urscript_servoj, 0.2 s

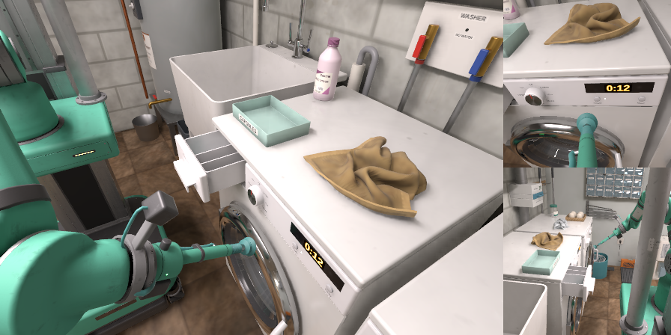R joints -10 41 25 66 37 80 31, 637 353 834, -17 78 -60, 98 21 0, 40. Torso joints 501. Camera 874 220 1237, -67 39 -63, 49 87 1
servoj([-0.1789, 0.7155, 0.4358, 1.1542, 0.6495, 1.3883, 0.5364])
rq_move(0)
set_torso([0.501])

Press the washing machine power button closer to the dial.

halt
